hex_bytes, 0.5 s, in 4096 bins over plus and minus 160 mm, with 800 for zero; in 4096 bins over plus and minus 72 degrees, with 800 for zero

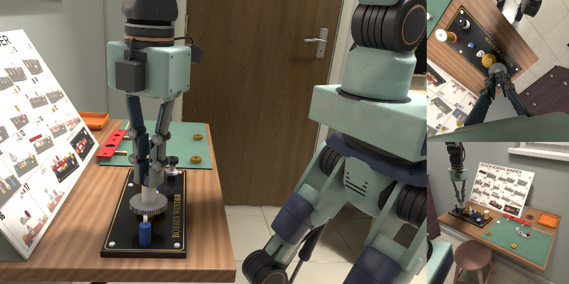R -79 231 475, 0 100 0, 90 0 -44, 13. Base. Camera 1137, 3 35 94, 100 -7 0

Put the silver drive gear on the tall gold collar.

8038018B6800800800EF6800800800
